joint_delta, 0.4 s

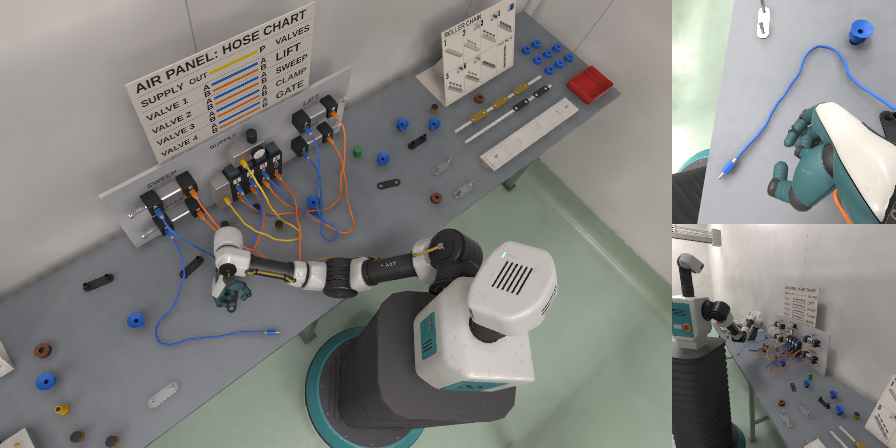R joints 40 1 70 27 -107 -1, 521 -146 972, -57 25 -78, 80 36 -47, 11, tips 18 29 106, 18 65 108, 7 44 74, -10 40 66, -21 39 60. Torso joints 463. Base. Camera 382 215 2301, -9 -43 -90, -99 -3 11

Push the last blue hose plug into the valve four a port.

R511484445576485260500t500500501i500501500m500500500r500500500l500500500 B500500500
